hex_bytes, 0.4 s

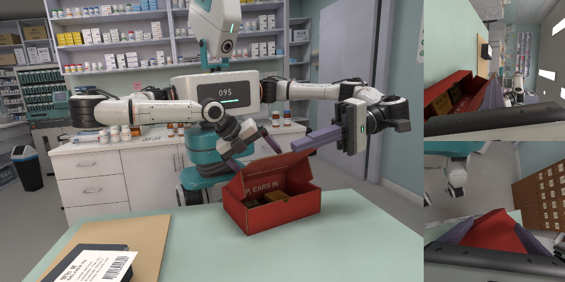R 145 274 681, 59 78 22, 80 -54 -25, 120. L 190 163 531, -96 21 -17, -18 -97 -18, 0. Base. Camera 1242, -2 24 97, 100 9 0

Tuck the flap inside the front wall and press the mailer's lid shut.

7EB7DA8377FD8067BA10C8447B580A7FA8106FBFC1800800800
